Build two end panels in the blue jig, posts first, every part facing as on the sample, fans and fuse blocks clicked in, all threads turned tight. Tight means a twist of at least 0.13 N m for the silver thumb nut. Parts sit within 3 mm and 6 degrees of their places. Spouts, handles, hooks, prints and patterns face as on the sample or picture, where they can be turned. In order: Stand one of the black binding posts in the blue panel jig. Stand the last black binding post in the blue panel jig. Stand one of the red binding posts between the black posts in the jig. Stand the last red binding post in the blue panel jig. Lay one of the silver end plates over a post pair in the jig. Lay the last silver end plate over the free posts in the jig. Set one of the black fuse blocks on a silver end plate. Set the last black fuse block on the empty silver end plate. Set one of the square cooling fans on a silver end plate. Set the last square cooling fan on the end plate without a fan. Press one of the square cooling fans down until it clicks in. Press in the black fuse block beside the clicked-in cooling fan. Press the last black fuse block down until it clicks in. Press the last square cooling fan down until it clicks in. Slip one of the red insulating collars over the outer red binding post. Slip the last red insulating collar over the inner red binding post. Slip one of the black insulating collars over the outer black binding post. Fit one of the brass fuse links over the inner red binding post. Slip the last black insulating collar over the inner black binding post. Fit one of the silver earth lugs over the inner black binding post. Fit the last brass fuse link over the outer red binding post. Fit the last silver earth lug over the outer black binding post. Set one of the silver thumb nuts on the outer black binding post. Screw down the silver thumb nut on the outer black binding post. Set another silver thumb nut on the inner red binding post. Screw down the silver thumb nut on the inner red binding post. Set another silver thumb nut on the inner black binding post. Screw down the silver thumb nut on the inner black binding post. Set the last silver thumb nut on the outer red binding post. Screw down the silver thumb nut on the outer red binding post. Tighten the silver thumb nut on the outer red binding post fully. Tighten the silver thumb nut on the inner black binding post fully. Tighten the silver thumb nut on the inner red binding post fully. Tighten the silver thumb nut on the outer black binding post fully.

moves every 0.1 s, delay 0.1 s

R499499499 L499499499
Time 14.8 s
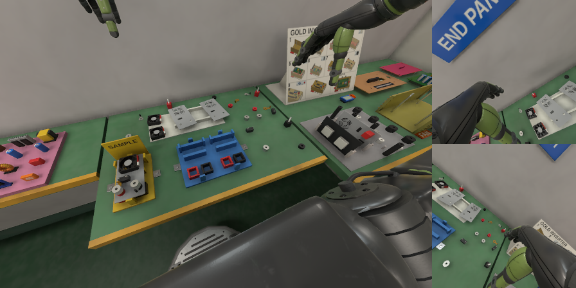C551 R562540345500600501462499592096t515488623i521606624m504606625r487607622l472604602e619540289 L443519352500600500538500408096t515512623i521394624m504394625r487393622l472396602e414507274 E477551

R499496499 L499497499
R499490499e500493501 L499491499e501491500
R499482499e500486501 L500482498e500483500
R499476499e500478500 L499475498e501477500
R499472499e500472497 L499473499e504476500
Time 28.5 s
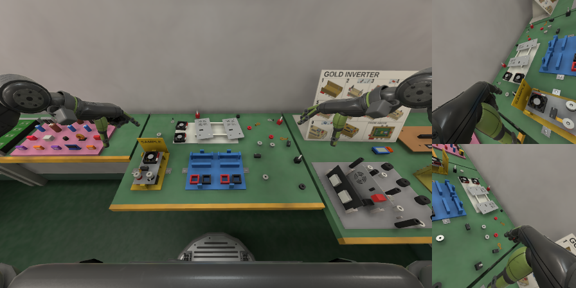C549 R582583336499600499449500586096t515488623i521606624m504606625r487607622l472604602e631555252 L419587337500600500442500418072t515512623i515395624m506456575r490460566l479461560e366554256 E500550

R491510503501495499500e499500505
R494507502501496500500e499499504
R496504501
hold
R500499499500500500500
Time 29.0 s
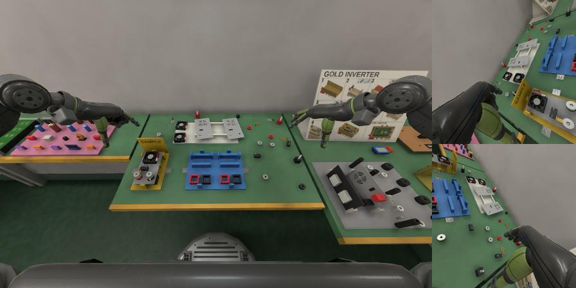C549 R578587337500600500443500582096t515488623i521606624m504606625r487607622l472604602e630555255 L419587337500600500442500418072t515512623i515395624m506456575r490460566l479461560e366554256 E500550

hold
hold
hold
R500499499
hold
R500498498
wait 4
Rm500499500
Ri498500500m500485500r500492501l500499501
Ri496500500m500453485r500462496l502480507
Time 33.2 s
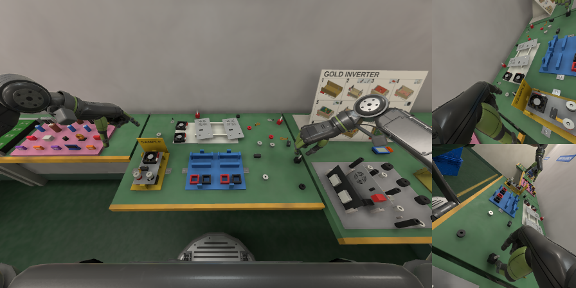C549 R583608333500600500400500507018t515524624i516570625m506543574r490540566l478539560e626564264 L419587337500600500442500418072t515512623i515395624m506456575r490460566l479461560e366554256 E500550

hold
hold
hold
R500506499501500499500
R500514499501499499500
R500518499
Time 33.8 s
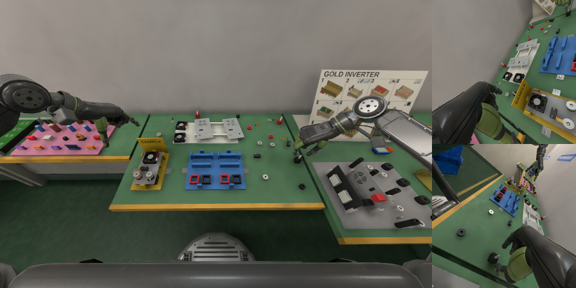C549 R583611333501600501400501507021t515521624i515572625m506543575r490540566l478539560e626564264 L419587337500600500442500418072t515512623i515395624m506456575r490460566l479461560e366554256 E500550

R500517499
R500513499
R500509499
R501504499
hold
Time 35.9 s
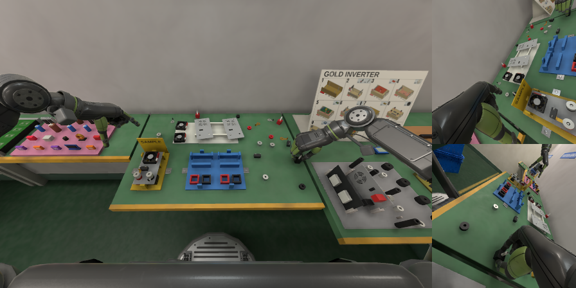C549 R583618333501600501400501507008t515529624i515562626m506543575r490540566l478539560e626567264 L419587337500600500442500418072t515512623i515395624m506456575r490460566l479461560e366554256 E500550

Rt500503499i501496499m500500499r500500499l501500499
Rt500506498i500494497m500500497r500500497l501500497
Ri500494498
Rt501508498i501493498m500500497r500500497
Rm500500497r500500497l500500498
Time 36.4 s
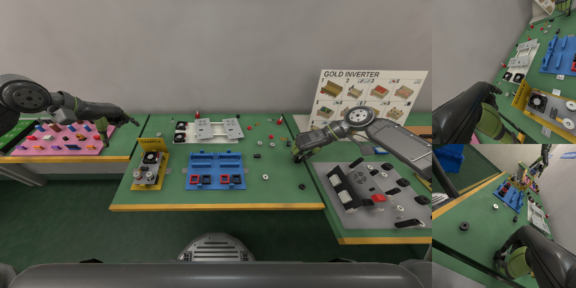C549 R583618333501600501400501507007t515530624i515561625m506543572r490540564l479539557e626567264 L419587337500600500442500418072t515512623i515395624m506456575r490460566l479461560e366554256 E500550

Rt501507499m500500497l500500498
Rm500500497r500500497l500500498
R500498499m500500497l501501498
R497493498500498500500
R493486497500495500500m500500497r500501499l500501498
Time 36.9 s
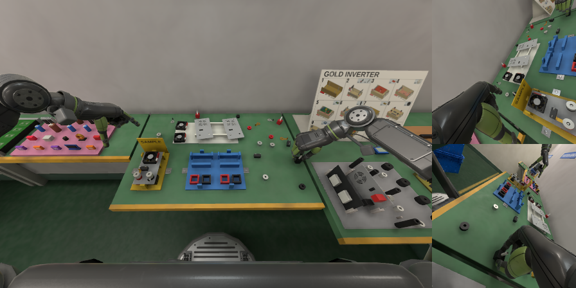C549 R582617333501600501400501506007t515530624i516561625m507544567r490540560l479540554e626566264 L419587337500600500442500418072t515512623i515395624m506456575r490460566l479461560e366554256 E500550

R482484493500486500500e496497511
R469487489500477500500
R461490486500472500500m500501500r500501499
R458493485500470500500
R457495485500469500500
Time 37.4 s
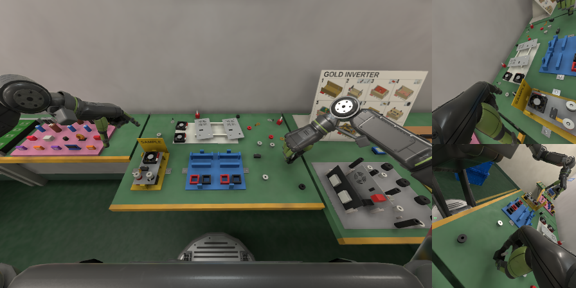C549 R569612328501600501404501471007t515530624i516561625m507544565r490541559l478541553e623567271 L419587337500600500442500418072t515512623i515395624m506456575r490460566l479461560e366554256 E500550

R458495484499468500500
R458496484499468500500e474506533
R457496485500469500500
R458495485500469500500
R458495484500469500500e464500533
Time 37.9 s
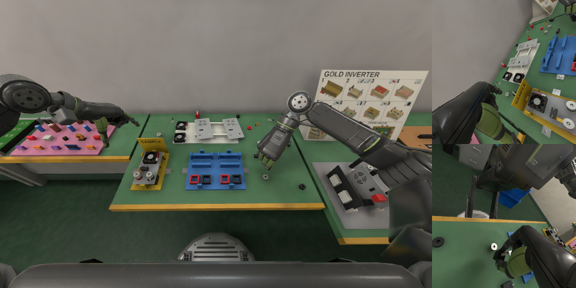C549 R545610321501600501437501422008t515530624i516561625m507545565r490541558l478541553e610571288 L419587337500600500442500418072t515512623i515395624m506456575r490460566l479461560e366554255 E500550

R458496484499469500500e463489533
R459497484499469501500e461483532
R462499485500471501500e460483528
R466502487500475500500e462484523
R476505490500482500500e470488516
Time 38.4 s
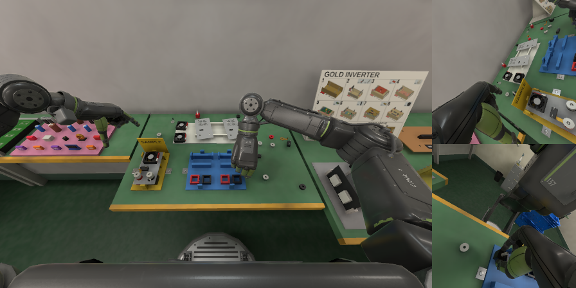C549 R523609313500600501489501401008t515530624i516561625m507545565r490541558l478541553e590567305 L419587337500600500442500418072t515512623i515395624m506456575r490460566l479461560e367554255 E500550

R487508494500490500500e484493508
R496506497500496501500e494496503
Re497501501
hold
hold
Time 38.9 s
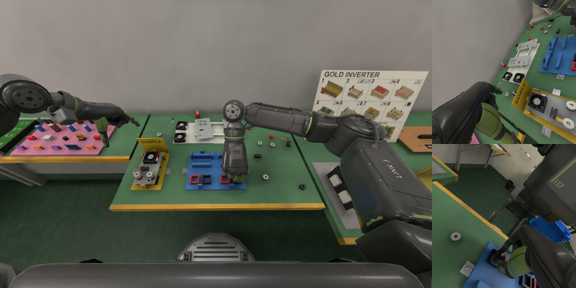C549 R518612311500600500503500400008t515530624i516561625m507545565r490541558l478541553e581563310 L419587337500600500442500418072t515512623i515395624m506456575r490460566l479461560e367554255 E500550

hold
hold
R501500500t502507498i500494498r500501499
R502500500
hold
hold
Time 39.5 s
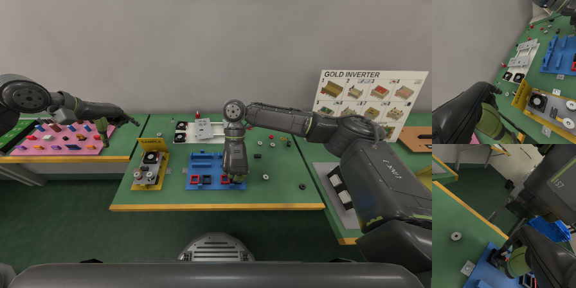C549 R518612311500600501502501400007t516531624i515561625m507545566r490542558l478541553e581563309 L419587337500600500442500418072t515512623i515395624m506456575r490460566l479461560e367554255 E500550

hold
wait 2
R501499500500498500500
R501500500500496501500
hold
hold
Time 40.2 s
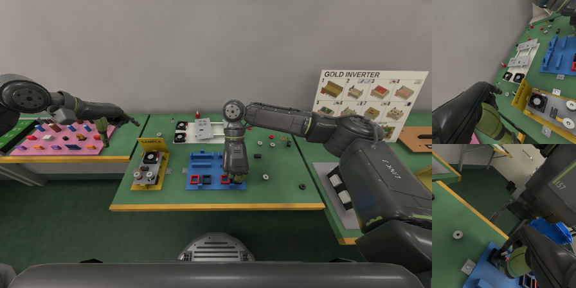C549 R518612312499600500506500400007t517531624i515561625m507545566r490542558l478541553e581563310 L419587337500600500442500418072t515512623i515395624m506456575r490460566l479461560e367554255 E500550

R501502499
R501505499
R501507499t499507498
R501506499
R501504499
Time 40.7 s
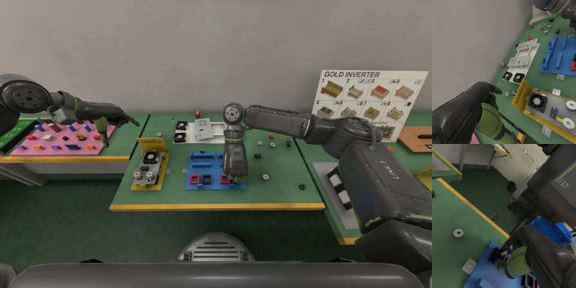C549 R518615312499600500506500400007t516531624i515561625m507545566r490542558l478541553e581564309 L419587337500600500442500418072t515512623i515395624m506456575r490460566l479461560e367554255 E500550

hold
hold
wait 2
Rt500503499i501496499 L504502503500506500500t500489502i500517502
Rt500499500i500499500 L508507508500514500500
R501500500t500498500i500502500 L513512514500523501500t500487501i500515501
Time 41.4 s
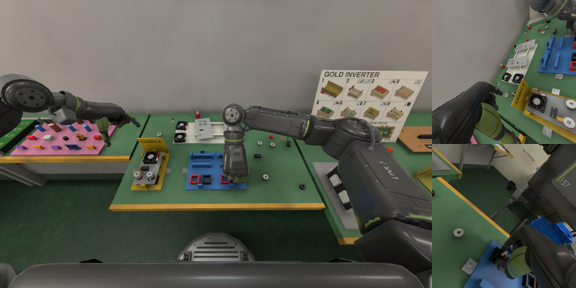C549 R518615312499600500506500400008t516530624i515561625m507545566r490542558l478541553e581565310 L420588338500600500437500422062t515507624i515404625m506456575r490460566l479461560e367555257 E500550

R501498500t500496500i500505500 L516515517500530501500t500490500i500510500
R502490500501502500500t500493500i500510500m500500502r500500502l500500502 L518516519500533500500t500491500i500511500
R505481501501505500500i500509500r500500503l501498503 L518517520501534500500t500490500i500511500
R514479504500515500500t499497500i499505500m500498505r500500504e520487494 L518517519501534500500t500490500i500510500
R523481506499524500500m500500505r499500503l501498503 L518518519501534501500t500491500i500505500
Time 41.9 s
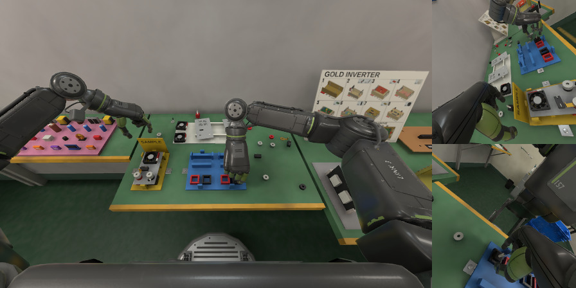C550 R519610312499600501500501400020t516523624i515571625m507544567r490542560l479540555e582563309 L429597348500600500405500468036t515491625i515422626m506456575r490460566l479461560e375563274 E500550

R528483508500530500500m500500505l500500502 L518518518500532501500t500491500i500504500
R529486509500532500500m500500502r500500502l500500502 L515519516500527501500t500502499
R529487510500533500500m499500502r500500502l500500502 L509517510501518500500t500491498i501514497m500500498r500500498l500500499
R528488509500533500500e536493473 L504514504501510500500t500496500i500501500m500500499r500500499l501500500
R528488509500532500500m500500502r500499501e534492471 L501508501t501486498i501512497m500500499r500500499l500500499
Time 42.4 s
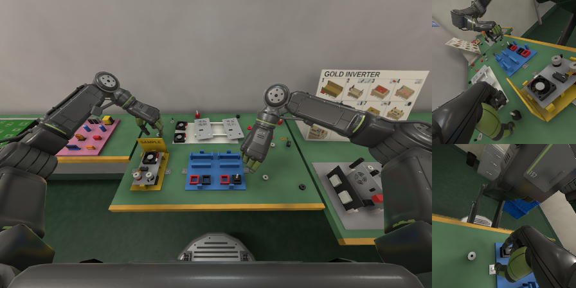C550 R534603317500600501446501416020t515523624i515571625m506544573r490542564l479539558e601559298 L435608356500600500401500515021t515481624i516433625m506456573r490460566l478461559e390568293 E500550

R528488509500532500500r500499501l500501501e531493470 Lt500499501i499494501m500500501r500500501l500500501
R528488510500532500500m500500501e528492470
R528488510500532500500r500499501
R528488510500532500500
R528488510500533500500r500499501 L500498499500501500500
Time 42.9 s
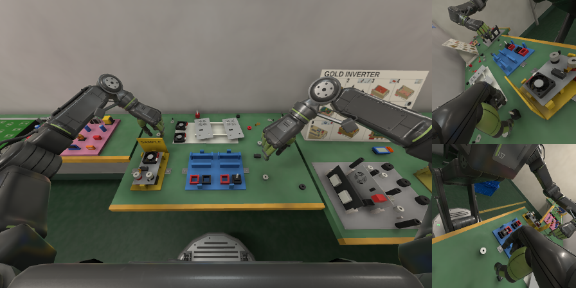C550 R550596323500600500405500468020t515523624i515571625m506543574r490541565l478539560e620554278 L435609357500600500401500516020t515478625i515429625m506457574r490460566l478461560e392569294 E500550

R528488509500532500500 Li500499500
R528488510501532500500
R528488510501532500500
R528488510500532500500
R526489509500531500500
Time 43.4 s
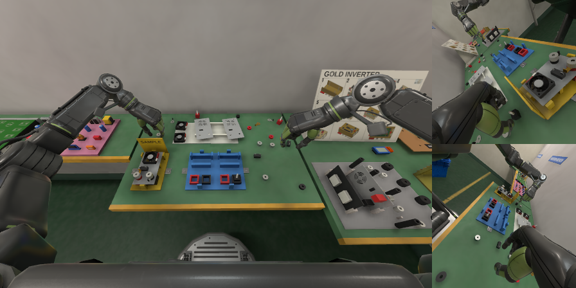C550 R564590329500600501402499522020t515523624i515571625m506543574r490540566l478539560e627552265 L435609357500600500402500517021t515478625i515428625m506457574r490460566l478461560e392569295 E500550

R523490508500528500500
R517492505500521500500
R510494503500513499500
R505497501500506499500
R501498500
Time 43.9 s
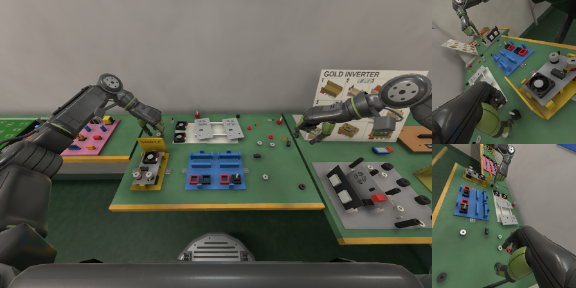C549 R574586332500600501418499558020t515523624i515571625m506543574r490540566l478539560e630550255 L435609357500600500402500517021t515478625i515428625m506457574r490460566l478461560e392569295 E500550

hold
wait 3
R498499499 L499499498
hold
hold
hold
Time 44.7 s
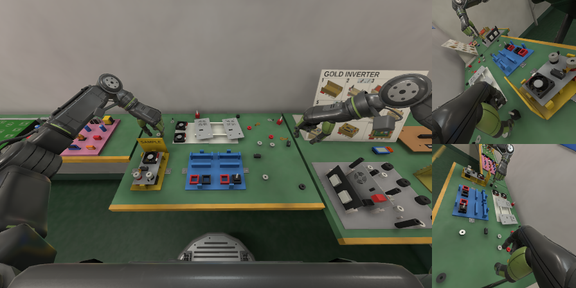C550 R574586332500600501418500558020t515523624i515571625m506543574r490540566l478539560e630550255 L435609357500600500402500517021t515478625i515428625m506457574r490460566l478461560e392569294 E500550

L500507499500501500500
L501515500500503500500
L501519500500503500500
L500518499
L499514499
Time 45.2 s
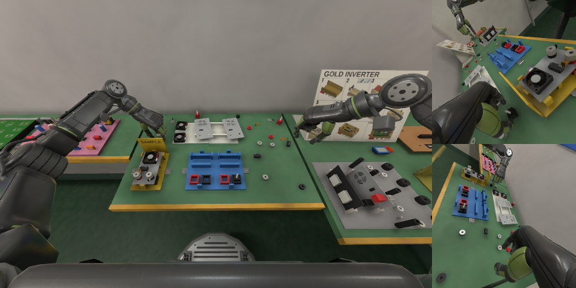C550 R574586332500600501418500558020t515523624i515571625m506543574r490540566l478539560e630550255 L435615357500600499402500520021t515478625i515428625m506457574r490460566l478461560e393571295 E500550

L499509499
L500505499
hold
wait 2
Lt500493500i500505500
hold
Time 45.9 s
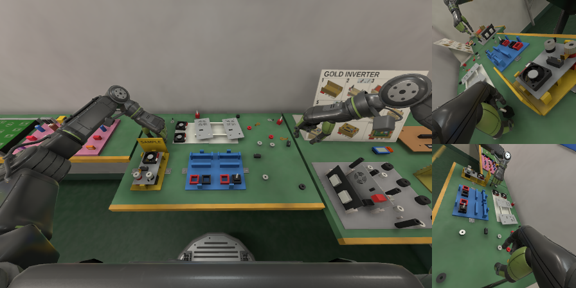C550 R574586332500600501418500558020t515523624i515571625m506543574r490540566l478539560e630550255 L435619357500600500402500520021t515478625i515428625m506457574r490460566l478461560e394573295 E500550

Li500505500
Lt500494500i500505500
Lt500495500i500505500
Lt500494500i500505500
Lt500494500i500505500
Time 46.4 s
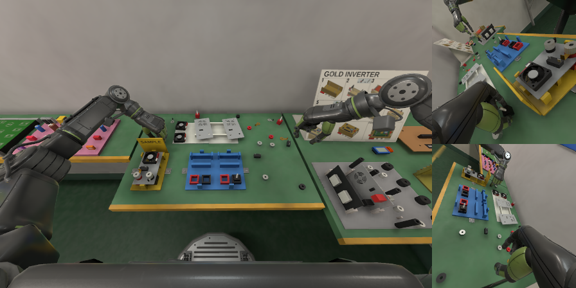C550 R574586332500600501418500558020t515523624i515571625m506543574r490540566l478539560e630550255 L435619357500600500402500520008t515469625i515435626m506457574r490460566l478461560e394573295 E500550

Lt500496499i500504499l501500499
Lt500493497i501507497m500500497r500500497l501500497
hold
Lt500491497i501509498m500500497r500500497
Lt501491498m500500497r500500497l500500498
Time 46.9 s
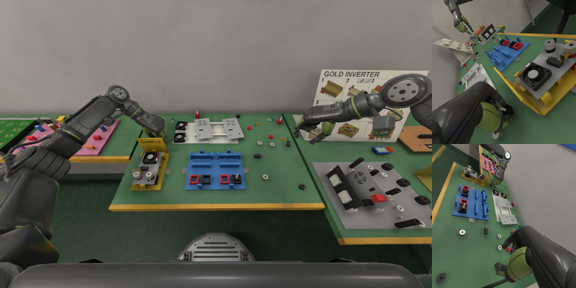C550 R574586332500600501418500558020t515523624i515571625m506543574r490540566l478539560e630550255 L435619357500600500402500520006t515467624i515437625m506456572r490460564l479461558e394573295 E500550

hold
Lm500500497r500500497l500500498
Lm500500497r500500497l500499498
L500493499500501500500
L500484499
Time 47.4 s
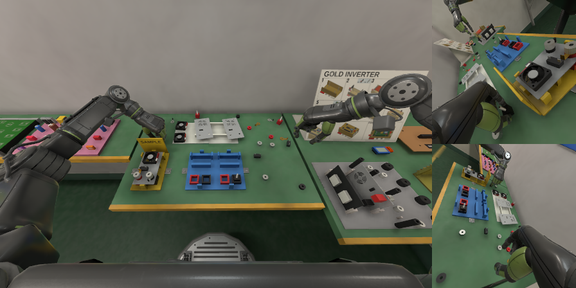C550 R574586332500600501418500558020t515523624i515571625m506543574r490540566l478539560e630550255 L435619357500600500402500520006t515467625i515437626m506456568r490460560l479460555e394573295 E500550

L507475496501505500500m500499498r500499499l500499499
L518470490500513500500e506488509
L530474485500522500500e513488514
L538485482500527500500
L541494478499529500500
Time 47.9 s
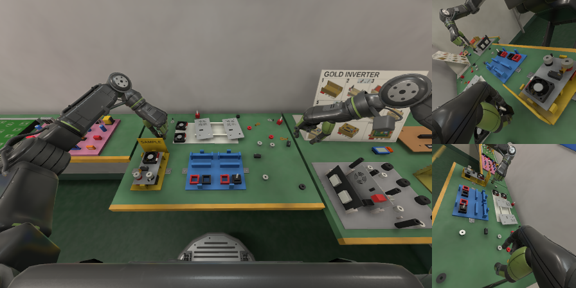C549 R574586332500600501418500558020t515523624i515571625m506543574r490540566l478539560e630550255 L445607352500600500410500543006t515467625i515437626m507455565r490459559l478459553e398568300 E500550

L541497475499530500500
L539499472500529500500
L539499469500528500500e519495512
L538499465499527500500r499499499e517488512
L536499462499526500500e518490511
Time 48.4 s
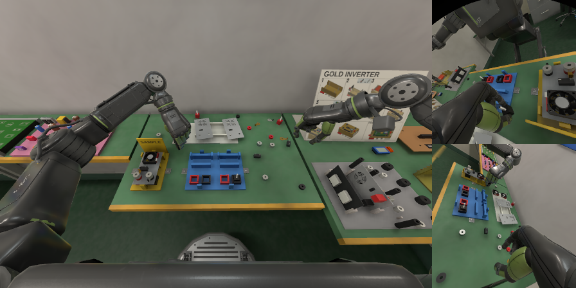C550 R574586332500600501418500558020t515523624i515571625m506543574r490540566l478539560e630550255 L464606340499600500441500580006t515467625i515437626m507455565r490459559l478459553e408568305 E500550

L535500460499526499500e519491510
L534501459499525499500e522490511
L532503461500523499500
L529507464500521500500
L521511472499516500500
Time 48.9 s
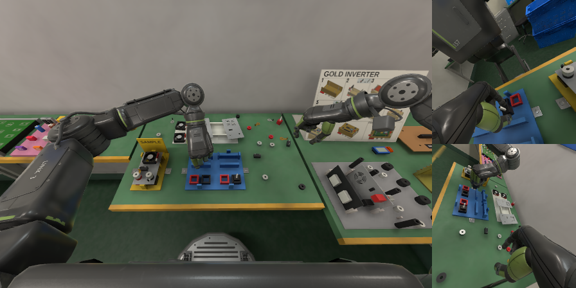C550 R574586332500600501418500558020t515523624i515571625m506543574r490540566l478539560e630550255 L483607319500600499484500599006t515467625i515437626m507455565r490458558l478459553e418563311 E500550

L511512484499509500500
L504509494500503499500
L500505498500501499500
hold
L499499499
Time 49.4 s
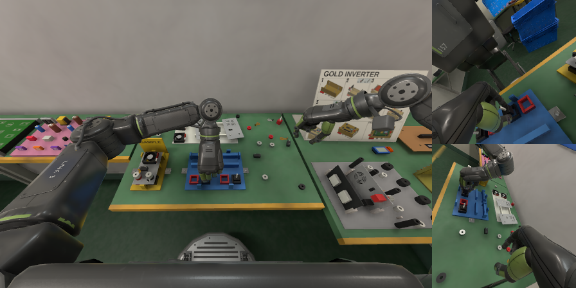C549 R573586332500600501418500558020t515523624i515571625m506543574r490540566l478539560e630550255 L490612311500600499501501600006t515467625i515437626m507455565r490458558l478459553e425567312 E500550

hold
hold
L499500500501501500500
L499502500
L499504499
L499506499
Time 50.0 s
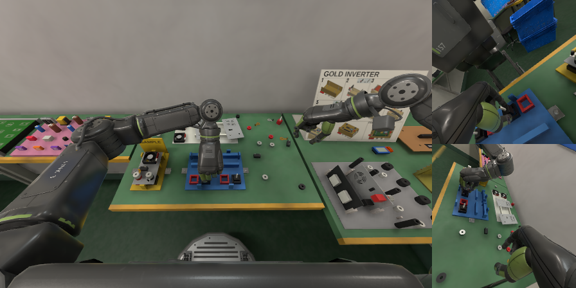C549 R574586332500600501418500558020t515523624i515571625m506543574r490540566l478539560e630550255 L490613311500600500502500600006t515467625i515437626m507455565r490458558l478459553e425567312 E500550

L499507499
L499506499
hold
hold
R500501506500507500500t500498500i500501500 Lt500494498i501507498
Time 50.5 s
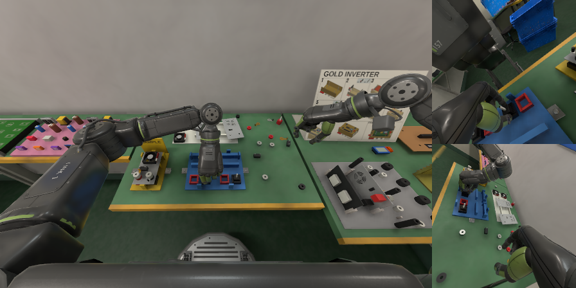C549 R574586332500600501418500558020t515523624i515571625m506543574r490540566l478539560e630550256 L490616311500600499502501600006t515467625i515437626m507455565r490458558l478459553e425569312 E500550

R501503515499514499500 Lt500498500i500502500
R502506525499522498500e496498515 Lt500501500i500499500
R502508532498529497500e495498520 L499498500t500503500i500497500
R502509535499532496500e492499525 L498489500500499500500t500505500i500494500
R503510536499533496500e489500530 L495479500500496500500t500510499i500490499m500501503r500500502l500501502
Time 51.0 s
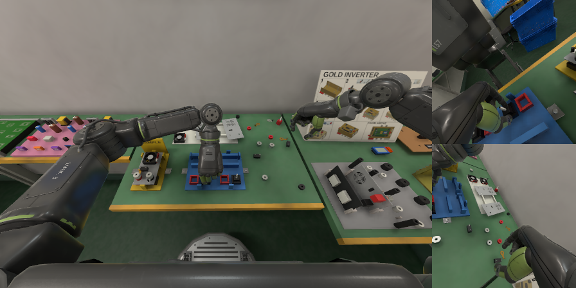C549 R575590344502600497445504583022t515521624i515572625m506543574r490540566l478539560e628550261 L490616311499600499501501600009t515469625i515435626m507455565r490458558l478459553e425569312 E500550

R503508536499534496500e486500532 L485475503500487500500t500508500i500494500m500501504l500501504
R503509536500534495500e483500535 L474476506500477500500t500505500i500498500m500500506r500501506l500500503
R503509537500534494500e478500538 L467480508500471500500t500501500m500500506l500500502
R503509537500533494500e474500540 L465484508501469500500r500501505l501500502
R503509537500533494500e469500541 L465487509500468500500r500500502
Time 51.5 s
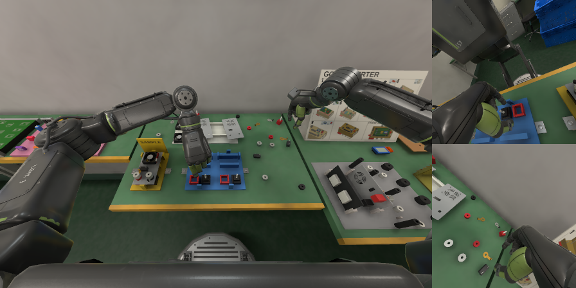C550 R578596366507599491510508599022t515521624i515572625m506543574r490540566l478539560e617550283 L477603315499600500461500592020t515477624i515428626m507456573r490459564l478459557e406563306 E500550

R504509537501534493500e464500541 L465489509500468500500m500500501r500500502
R504510537501534493500e458501541 L465489509500468499500i500501500l500501501
R504511536501533493500 L465489508501468499500
R503512534501531493500 L465489508501468500500e465491466
R503513529501527493500 L466490509500469500500l501501501e469489466
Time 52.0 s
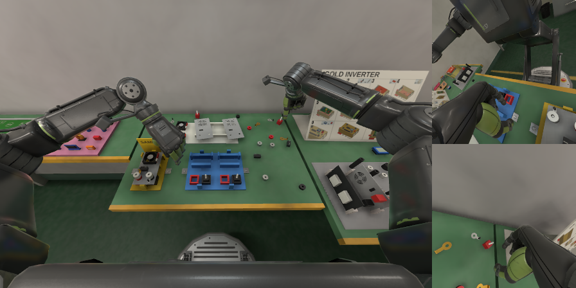C550 R581602383510599487561505579022t515521624i515572625m506543574r490540566l478539560e600551300 L460598320500600500419500558020t515477624i515429626m507456574r490460566l478460559e388561292 E500550

R502513520501518495500 L466489509500468500500
R502512510501510497500 L466489508500468500500
R502507502501504498500 L466488508500468500500
R501502499501501499500 L467489509500468500500
L467489509501468500500
